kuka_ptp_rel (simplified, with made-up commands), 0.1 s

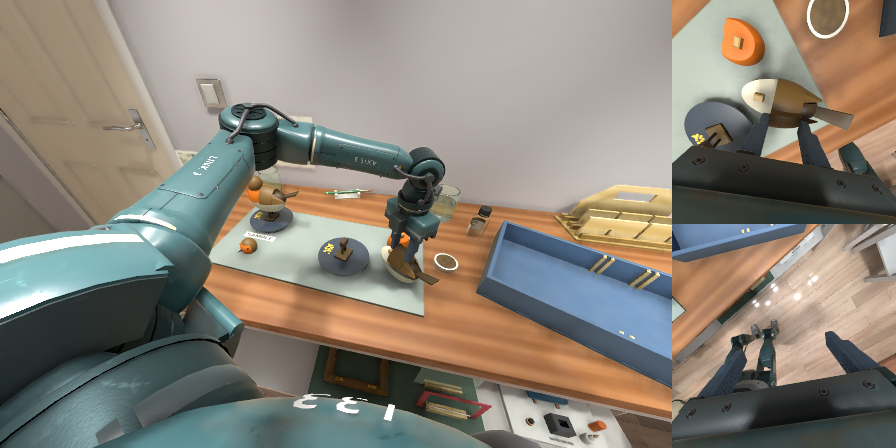R joints -17 119 41 111 -56 98 -142, 354 -325 319, 0 0 -100, 0 -100 0, 110. L joints 101 33 -108 91 -80 78 30, 499 147 107, 0 0 -100, -43 -90 0, 40. Torso joints 465. Base. Head 36 39. Camera 99 51 490, 63 46 -62, 59 -81 0

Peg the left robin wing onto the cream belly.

L: PTP_REL {A1 -0.36, A2 0.03, A3 -0.16, A4 -0.04, A5 -0.28, A6 -0.34, A7 -0.04}
L: GRIP(28.0)
